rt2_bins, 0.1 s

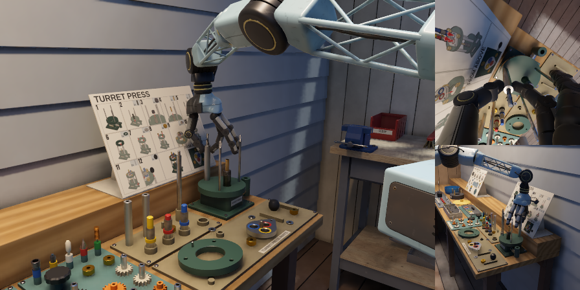R 972 50 186, -5 -6 -100, -64 -76 8, 12, tips 0 -18 175, 30 95 176, 0 18 177, -30 97 175. Camera -99 604 488, 85 -47 -24, -48 -88 2

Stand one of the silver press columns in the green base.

0 128 128 128 128 128 128 232 128 128 128 128 128 128 128 128 128 128 128 128
